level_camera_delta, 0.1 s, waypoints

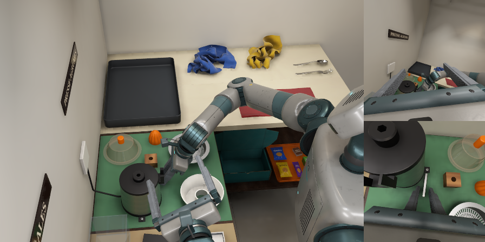R -69 1142 889, -44 90 0, 1 0 100, 30. L -16 749 596, -24 7 97, 89 -39 25, 128. Camera 1948, 0 69 73, 100 0 0

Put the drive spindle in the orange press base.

R500510500500498500500 L500500500500500500500
